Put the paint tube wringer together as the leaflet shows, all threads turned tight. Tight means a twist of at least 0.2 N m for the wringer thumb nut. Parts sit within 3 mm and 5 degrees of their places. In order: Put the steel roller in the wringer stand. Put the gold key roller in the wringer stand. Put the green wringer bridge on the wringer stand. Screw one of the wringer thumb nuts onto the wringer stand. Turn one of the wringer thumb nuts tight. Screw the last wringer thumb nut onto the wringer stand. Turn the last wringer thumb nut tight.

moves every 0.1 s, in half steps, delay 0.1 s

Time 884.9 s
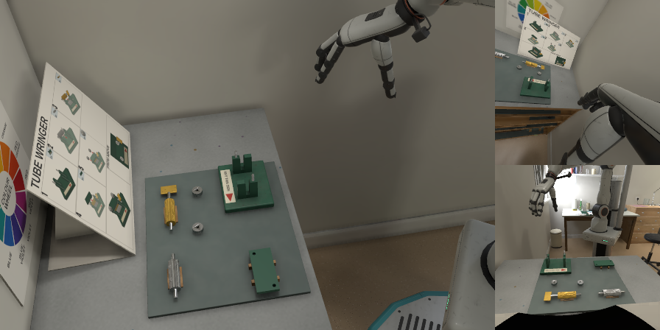C546 R557668483500600500409500541137t521485675i530648677m506649678r482650673l460647646e642590386

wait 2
Ri501500500m501500500r500485502l500497502
Ri503500500m502500500r501441491l502469509
Rm503500500r502417458l509424494
Ri502501500r503432425l510415454
Rr502471436l506448436
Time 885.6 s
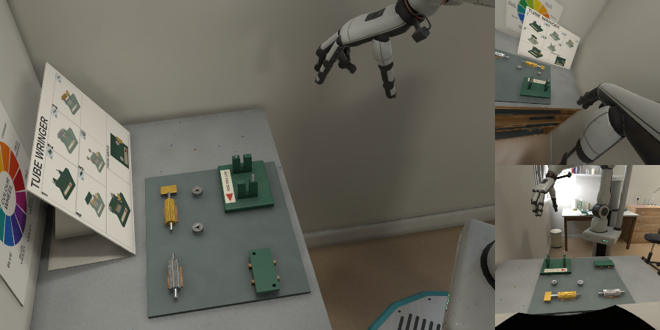C546 R557668483500600500409500541137t521485675i533648677m508649678r484571644l467585649e642590386

Ri501500500r501495468l501487452
R500500500r501500493l500502483
Rr501500497l501501496
Rl501500497 B505500500
Rl501500497 B518500500
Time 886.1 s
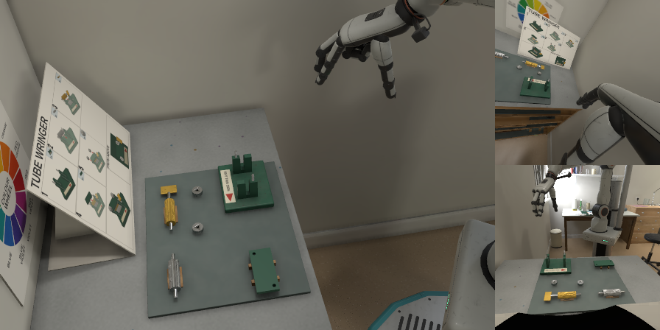C546 R557668483500600500409500541137t521484675i534647678m509649678r486557595l470554589e642590386

B534500500
Rl500501498 B544500500
B544500500
B535501500
B520501500
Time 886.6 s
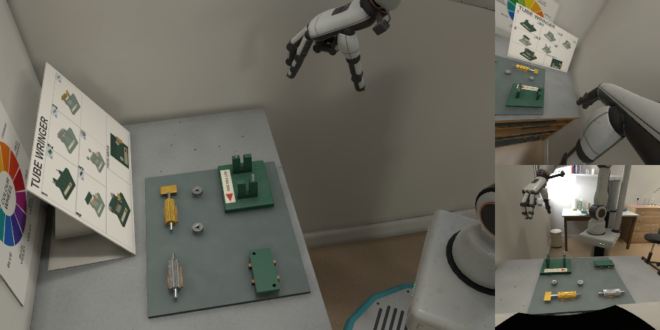C546 R539668491500600500409500541137t521484675i534647678m509649678r486557593l470555585e626590393

hold
hold
hold
hold
hold
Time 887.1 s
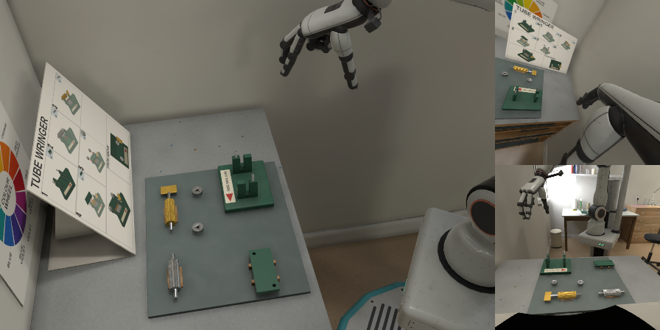C546 R537668492500600500409500541137t521484675i534647678m509649678r486557593l470555585e622590395

hold
hold
R500504500
R500518500e500518500
R501532498e500536500
R501536498e501540498
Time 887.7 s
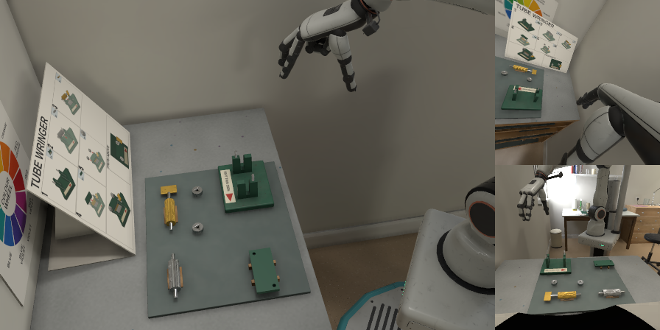C546 R537671492500600500409500541137t521484675i534647678m509649678r486557593l470555585e621591395

R502524501e500528500
hold
hold
hold
hold
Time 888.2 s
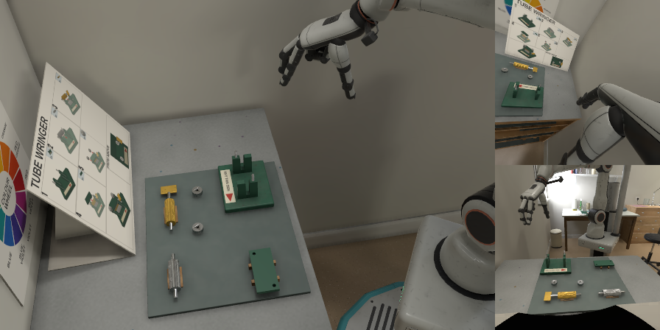C546 R537675492500600500409500541137t521484675i534647678m509649678r486557593l470555585e621597395

hold
R493500492500498500500i500501500
R488500481t500505502i500498501m500497501l501500499
R479498472500496500500t500502501m500498500l501500500
R475498467500494500500t500506501i500495501m500493500
R473498463500494500500t500506500i500498499m500496499
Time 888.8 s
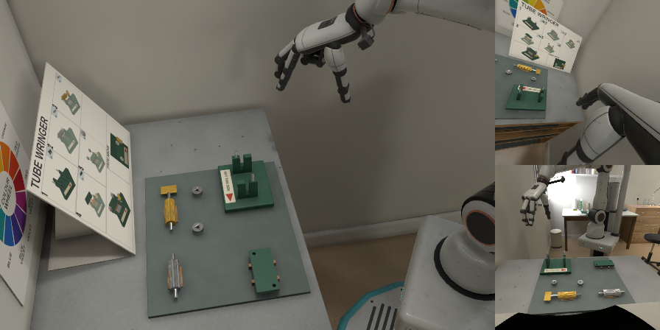C546 R533675487500600500408500539137t521487676i533643679m509647678r486557593l470555585e622597394

R472500461500494500500t500508501i500498499m500494500
R472498461500494500500t500508501i501498498m500495500
R471500462499494502500t500507500m500493500
R471500462499494502500i500499497
R473500463499492502500t500504498i500495499m500493500
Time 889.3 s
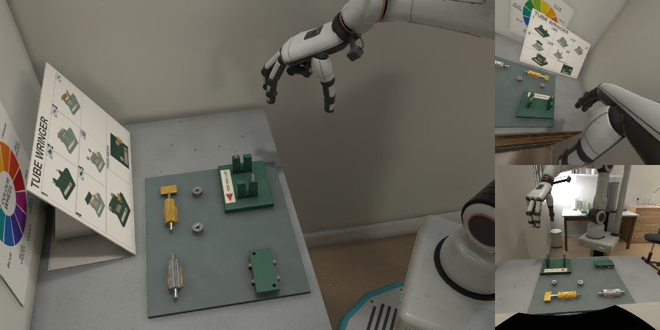C546 R525675477500600500406500534114t522500678i534635679m509637678r486557594l470555585e624598393

R471498462499492502500i500491500
R471498462500494500500t500505500i500494500m500493500
R471498462500494500500t499506500i500496500m500495500
R471498462499494502500t500508500i500494500m500493500
R473500463499494502500t500505500i500491500m500490500
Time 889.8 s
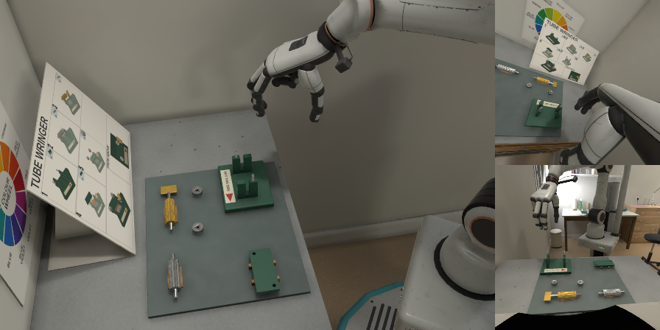C546 R517675467500600501404500527098t521507676i534626678m509627678r486557594l470555585e625598393

R474500462499494502500t500507500i500494500m500493500
R472500461499494502500i500496500m500495500
R471498462499494502500t500507500i500493500m500493500
R471500462499492502500t500510500i500495500m500490500
R468502459499492502500t500511500i500494500m500494500
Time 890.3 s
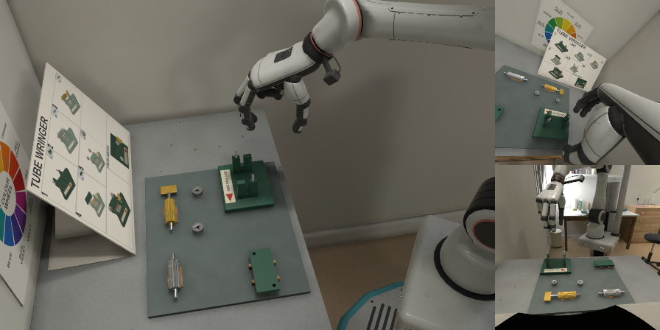C546 R509675457500600501402500522076t521517676i534614678m508615678r486557594l470555585e626598395

R468504456500494500500t500510500i500495500m500495500
R465506452500492500500t500504500i500493500m500493500
R459510447499490502500t500502500i500494500m500495500
R453516441498490503500t500504500i500493500m500494500
R447524432499490502500t500508500i500494500m501495500
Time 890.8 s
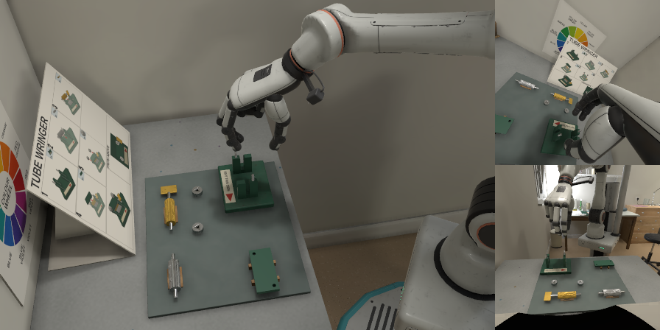C546 R498677443500600501401500514056t522528676i534605678m508605678r486557594l470555585e623597397

R442532425499488502500t500508500i500494500m501495500
R441542422499486502500t500503500i500494500m500495500
R444548424499488502500t500499500i500499500m500499500
R444550424498488503500t500506499i500496499m500496499r499501498l500500498
R443550426498488503500t500501500i500499500m500498500r499500500l500501500
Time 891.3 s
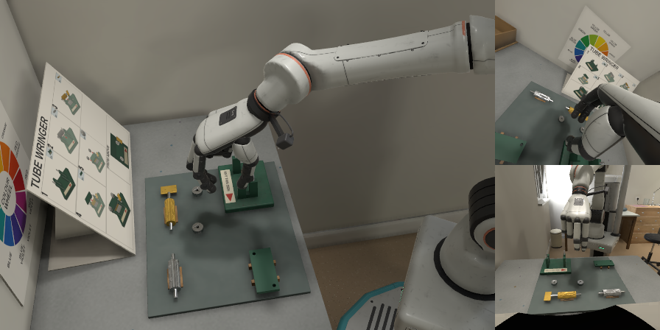C546 R482688423501600501400501503043t522534676i534598678m509598678r486557593l470555585e613597401

R443554426498488503500t500503500i500497500m500498500l500500499
R443554426498488503500t500507498i499495499m500496499r500501497l500500497
R444552429498488503500t500499500i500501500m500501500r500500501l500500501
R444552429498488503500m500501500
R448548433498488503500m500502501
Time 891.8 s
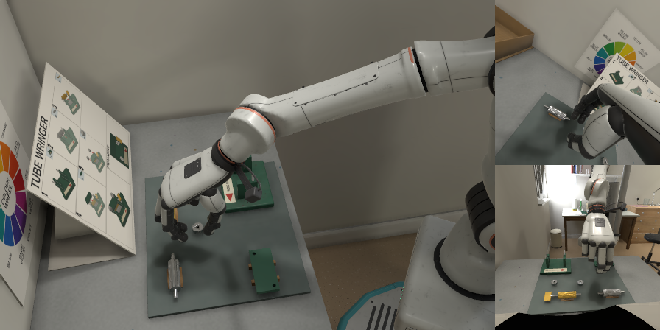C546 R466703403501600501400501491034t522540676i533594678m509595677r486557593l469556584e596600402

R456540440498490503500t500499501i500501500
R466530455498494503500l501500500
R476522470498496503500
R490510485
hold
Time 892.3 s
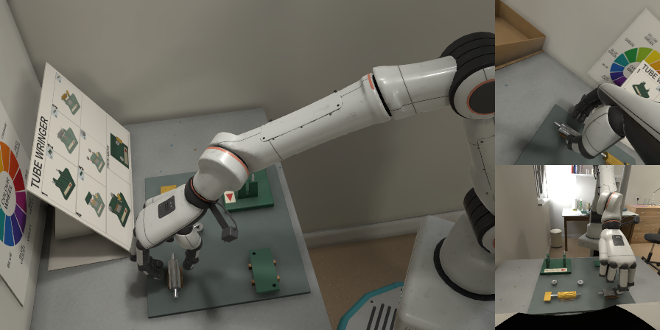C546 R456713390501600501401501484038t522537677i533596678m509596678r486557594l470556585e582605400

hold
R501496503
hold
hold
hold
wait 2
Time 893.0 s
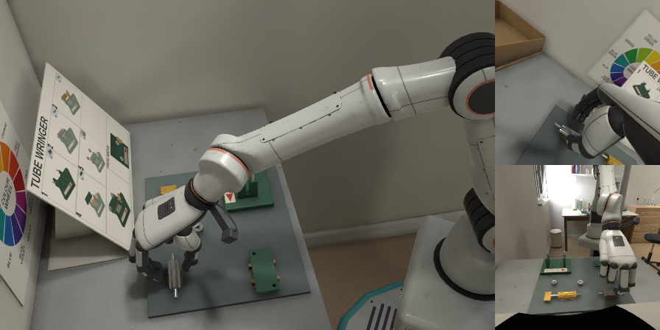C546 R456713390500600500401500484038t522537677i533596678m509596678r486557594l470556585e582605400

R505496503
hold
hold
hold
R503514502
R505530503
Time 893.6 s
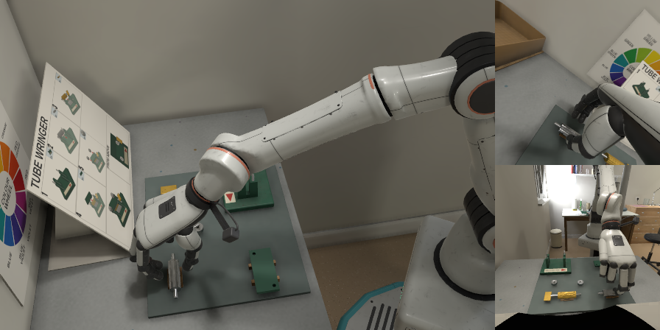C546 R456712390500600500401500484038t522537677i533596678m509596678r486557594l470556585e582605400

R505538503
R503534502
R502528501
R502518501t500504500i500498500m500497500
Rt500506500i500495500m500495500
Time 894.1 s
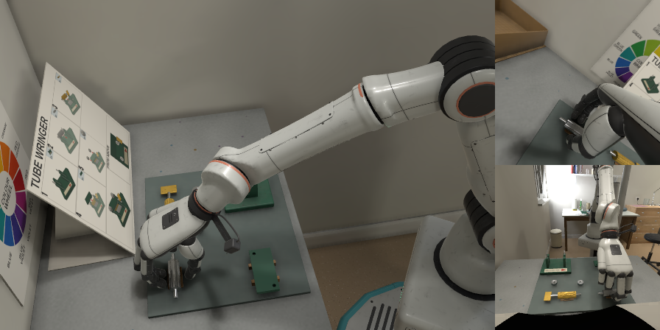C546 R456721390500600500401500484038t522537677i533596678m509596678r486557594l470556585e578607400

R503500502t500506500m500495500
Rt500505500i500495500m500495500
Rt500505500i500495500m500495500
Rt500505500i500495500m500500499
Rt499505500i500495500
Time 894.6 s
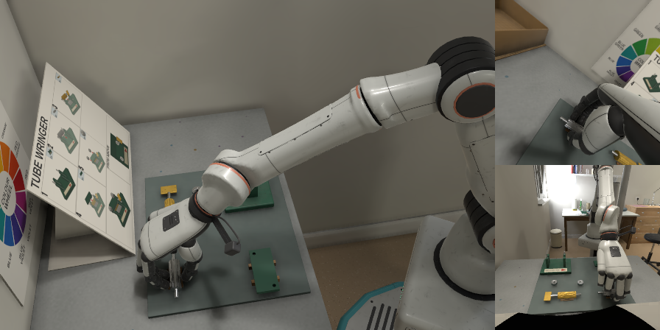C546 R456723390500600500401500484023t522545677i533589678m509590678r486557594l470556585e578607400

Rt500504499i500498500m500496499r500500499l500500499
Rt501511496i499495498m499492498r500501496l500500497
Rt502518493i498491496m499490497r500500496l501500496
Rt502519493i498490496m499490496r500500496l501501496
Rr500500496l501501496
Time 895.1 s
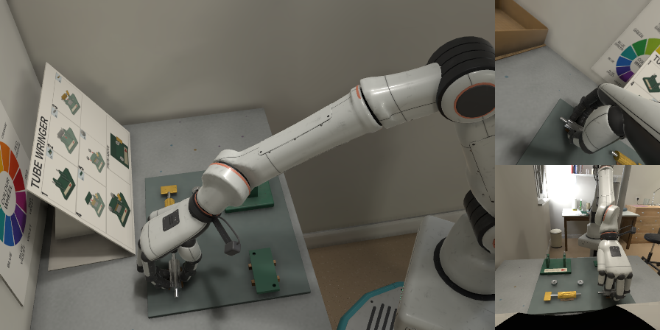C546 R456723390499600500401500484019t522548676i533588678m509588677r486557591l470556582e578607400

Rr500501496l501501497
Rm500491497r500501496l501501497
R503492499r500501496l500501497
R503484502
R504470505r500501496l500501497
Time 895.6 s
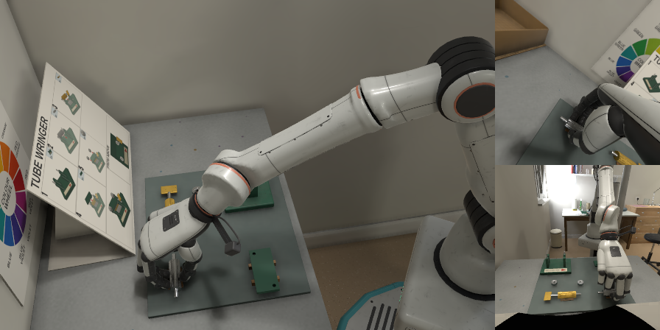C546 R456722390500600500401500484018t522548676i533588678m509588677r486558585l470558577e578607400

R507458511
R518454529r500501497l500501497
R529460549498500499500r499502498
R540466571496500500500
R547470582494500499500
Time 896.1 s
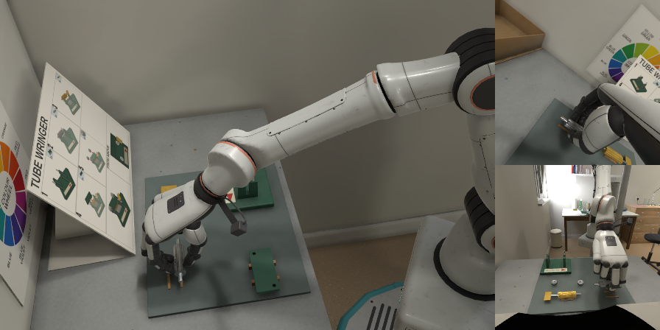C546 R460713396499600500401499484018t522548676i533588678m509587678r486559580l469559572e585604402

R551470587
R552470590497500498500
R550468589497500498500
R550470589497500498500
R550470589498500496500
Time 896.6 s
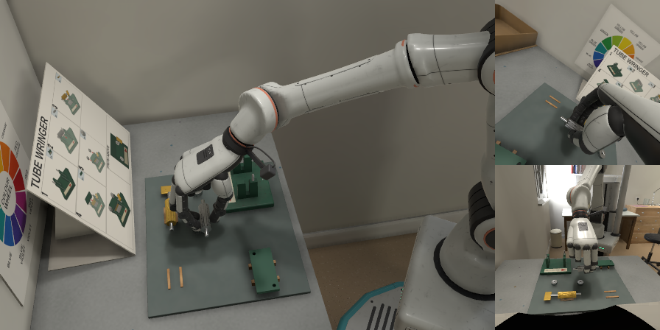C546 R473706419499600495401498484018t522548676i533588678m509587678r486560580l469559572e596600406

R552470590496500495500
R550470589
R549470588497500498500
R546474580497502498500
R541482570498502496500
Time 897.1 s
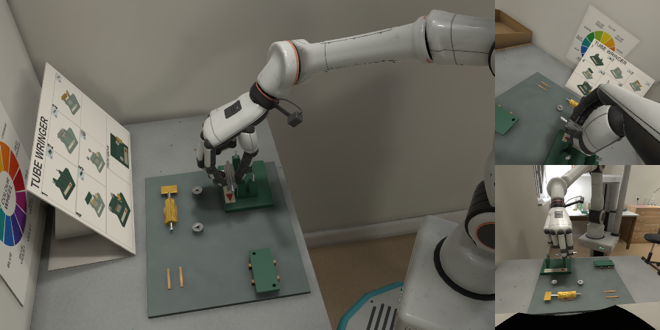C546 R487698443500600492401498484018t522548676i533588678m509587678r486560580l469559572e602599410

R529500549t501518495m499490496r500501500
R517514531
R508514514499500497500
hold
hold
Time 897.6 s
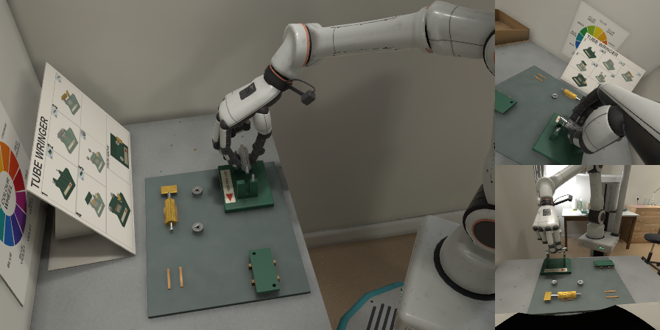C546 R493699455501599490401499485018t522548676i533587678m508587677r486561580l469559572e602600413

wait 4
R501498498
hold
hold
R503498499
hold
hold
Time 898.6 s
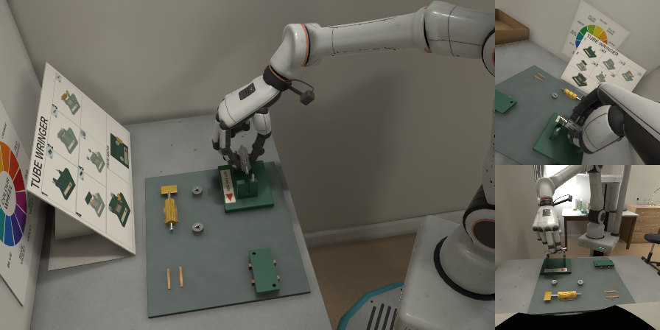C546 R493699455501599490401500485018t522548676i533587678m508587677r486561580l469559572e601600413

R503504499
R503512499502498501500
R503516499
R500516500
R502512501
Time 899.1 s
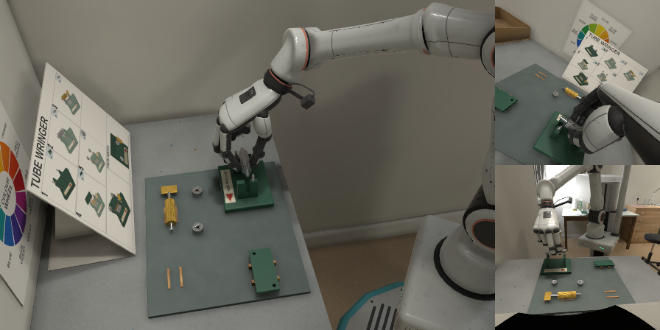C546 R493702454501600490401500484018t522548676i533587678m508587677r486561580l469559572e601600413

R503510499
R503504499
R500502500
R501502503502500501500
R502502504503500502500
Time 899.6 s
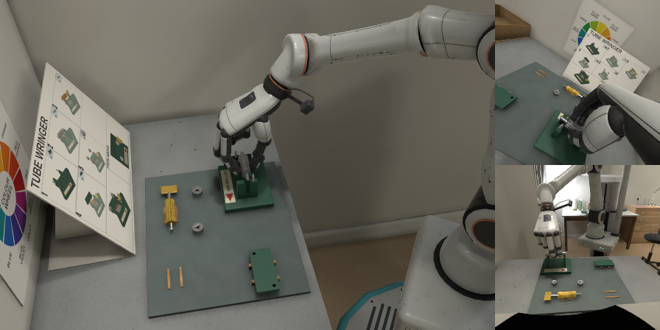C546 R493705455501600490401500484018t522548676i533587678m508587677r486561580l469559572e600600414

R502502501508500502500
R501502498512500503500
R503504495515500502500
R504504493512500503500
R503504495508500502500
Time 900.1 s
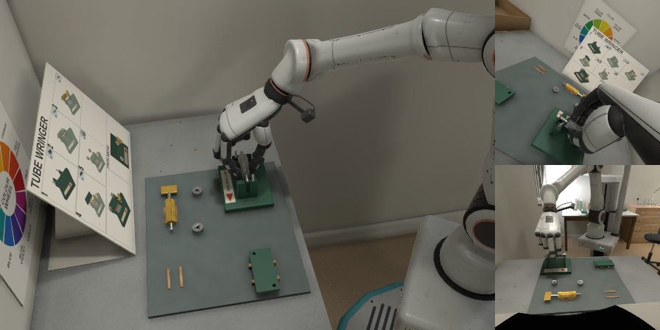C546 R493706455500600499401500484018t522548676i533587678m508587677r486561580l469559572e602600412

R502506497
Rt500518494m500490495
hold
R503498499
hold
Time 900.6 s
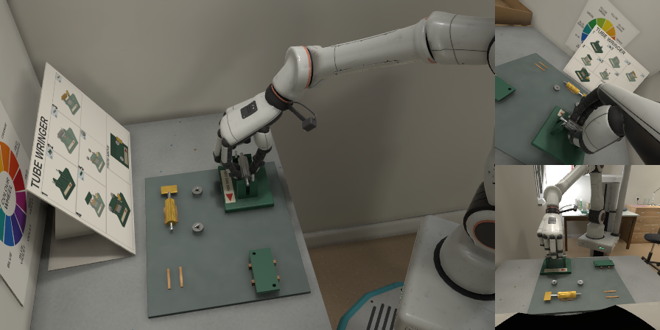C546 R493708454499600502401499484018t521548676i533587677m509587677r486561580l469559572e602599411

hold
hold
R500512500501500494500
R498528499502500489500
R498536499503500488500
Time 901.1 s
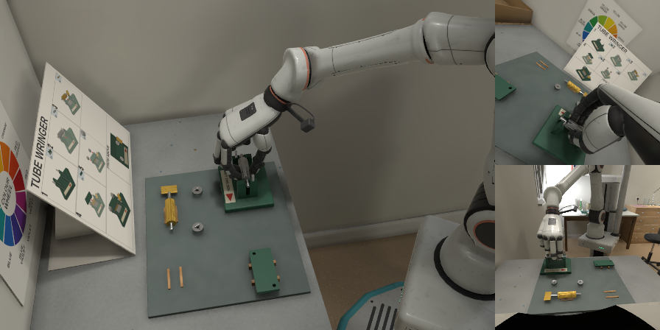C546 R493710454502600502401503484018t521548676i533587677m509587677r486561580l469559572e601600411

R498530499504500489500
R498522499502500492500
R500512500t500513496i499493498m500492497
R502504501t500505499i500498500m500497499
R503500499502502501500t500499500i500501500m500501500
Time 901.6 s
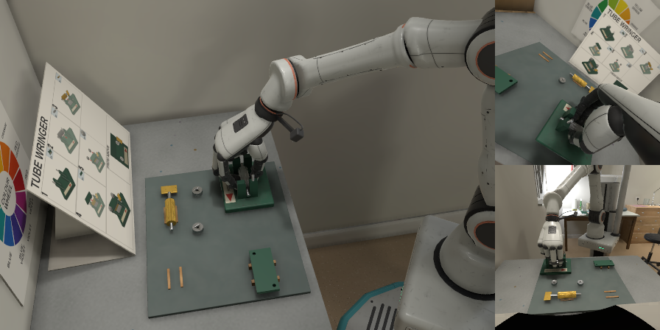C546 R493717454510599504402510484019t521547676i533587677m509587677r486561580l469559572e595601414

Rt500499500i500501500m500502500
R503500499500500500500t500499500i500502500m500502500
Rt500498500i500503500m500502500
Rt500493500i500506500m500505500r500499502l500499502
Rt500491500i500507500m500507500r500498506
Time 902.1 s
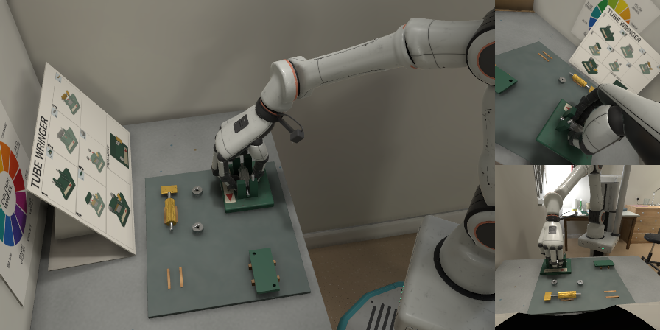C546 R493717454510599504402510485025t521544677i533591678m509590677r486561580l469559572e596601414

Ri500504500m500504500r500498505l501497507
Rt500497500m500502501r500498509l501499504
R503494499l501498507
R503474499r500499506l501499506
R502448501l501499505
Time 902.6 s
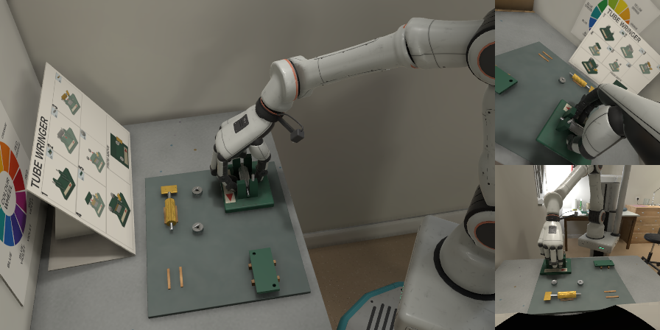C546 R493717454510599504402510485039t521536677i533596678m509596678r486557591l469556581e596601414

R502424501r500500502
R500416500
R490426497r500500501
R478454490
R454488480498500503500
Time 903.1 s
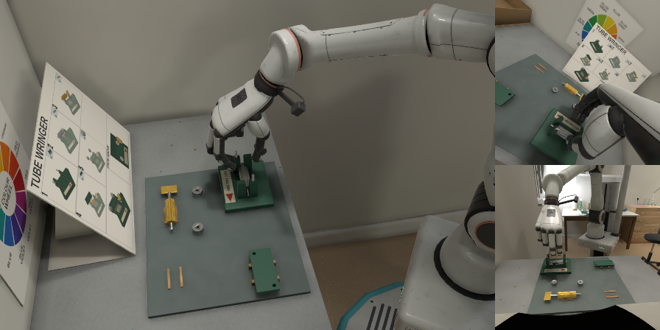C546 R491698454509600504402510485039t521536677i533596678m509596678r486557594l470555584e601599410

R433516473497500505500
R418532467497498505500
R410536464499498506500
R408536463498500508500
R408536463497500510500
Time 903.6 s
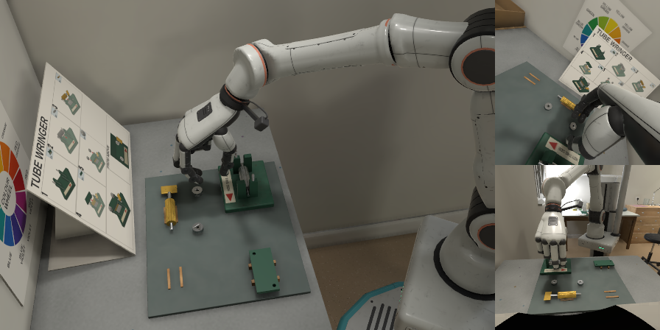C546 R470704446506600502402506484039t521536677i533596678m509596678r486557594l470555584e589603414

R416532466498500511500
R426528469499500509500
R442520476499500509500
R461514484
R481506494499500506500
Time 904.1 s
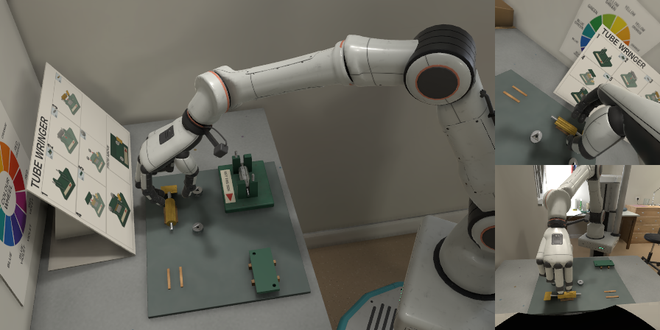C546 R450711438501600501401501484039t521536677i533596678m509596678r486557594l470555584e574611416

R495502497
hold
hold
hold
R502514501
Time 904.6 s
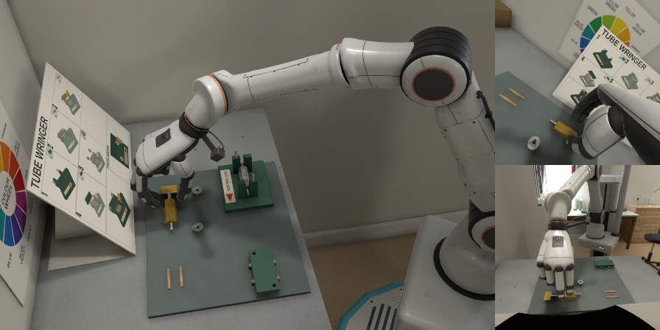C546 R448712437499600500401499483039t521536677i533596678m509596678r486557594l470555584e572612416

R502532501
R502540501
R502536501
R502528501
R502518501t500503500i500498500m500497500
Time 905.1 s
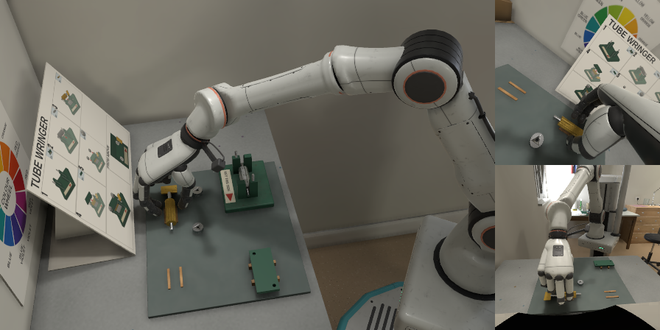C546 R448721437500600500401500483039t521536677i533596678m509596678r486557594l470555584e569614417

R503508499t500505500i500496500m500494500
Rt500505500
Rt500505500i500496500m500494500
Rt500504500i500496500m500494500
Rt500504500i500496500m500494500
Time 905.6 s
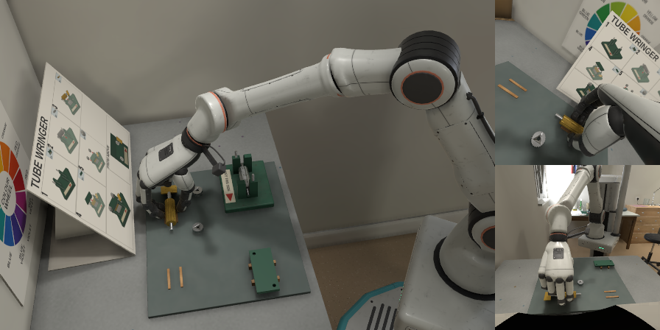C546 R448723437499600500401499483026t521543677i533591678m509589678r486557594l470555584e569614417

Rt500504500i500496500m500500499
Rt500499500i500496500
Rt500499500i500496500
Rt501508498i500498499m499494499r500500499
Rt501516496i499495498m499491498r500500496l500501497
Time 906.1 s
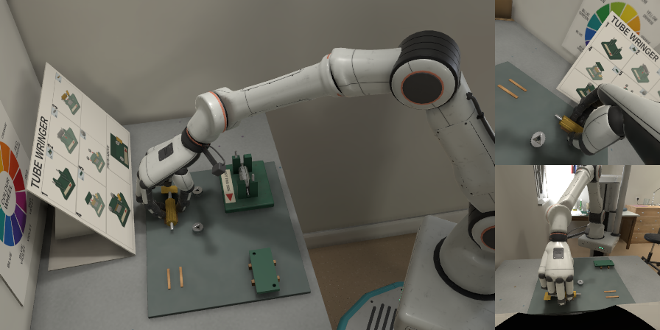C546 R448723437499600500401499483022t521544677i534587678m509588678r486557594l470555584e569614417

Rt502521494i499492497m499488496l501501496
Ri498491497r500500496
Ri498490497m500488495r500500496l501501496
R503492502r500500496
R503484502i499490497r500501496l500501497
